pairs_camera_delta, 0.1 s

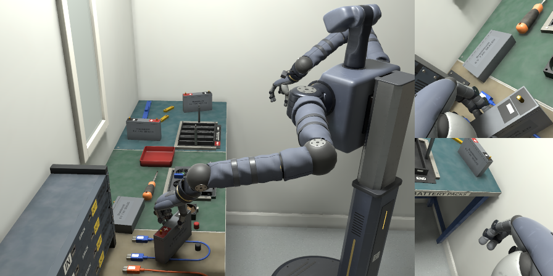R 333 -170 1967, 0 90 45, -63 -35 69, 60, tips 15 10 124, 24 84 125, 6 85 125, -10 40 66, -21 39 60. L -101 250 1248, 1 90 44, 88 20 -43, 28, tips 15 -26 124, 24 -68 125, 6 -69 125, -10 -41 57, -22 -41 52. Base. Camera 874, 0 -90 -45

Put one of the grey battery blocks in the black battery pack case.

R: position x=+1 y=+0 z=+0 rotation rx=+0.0 ry=+0.0 rz=+0.1 grip=+1 thumb thumb_x=+0 thumb_y=+0 thumb_z=+0 index index_x=+0 index_y=+0 index_z=+0 middle middle_x=+0 middle_y=+0 middle_z=+0 ring ring_x=+0 ring_y=+1 ring_z=-1 little little_x=+1 little_y=+0 little_z=-1 | L: position x=+0 y=-16 z=-7 rotation rx=+0.1 ry=-0.2 rz=+0.3 grip=-15 thumb thumb_x=+4 thumb_y=-36 thumb_z=-15 index index_x=-3 index_y=+21 index_z=-7 middle middle_x=-1 middle_y=+19 middle_z=-8 ring ring_x=+0 ring_y=+0 ring_z=-1 little little_x=+0 little_y=+0 little_z=+0 | base forward=+0 left=+0 turn_left=+0.0
